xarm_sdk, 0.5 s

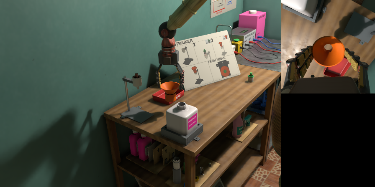R 647 212 154, -1 0 -100, 91 42 -1, 97. Base. Camera -127 1242 761, 62 -65 -45, -75 -66 -9
arm.set_servo_cartesian([646.6, 211.6, 153.7, -179.6, -0.1, 114.8])
arm.set_gripper_position(622)
base.move(0.0, 0.0, 0.0)

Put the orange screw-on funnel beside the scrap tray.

arm.set_servo_cartesian([642.7, 208.7, 85.2, -179.6, 0.2, 105.1])
arm.set_gripper_position(584)
base.move(-0.1, 0.0, 0.0)
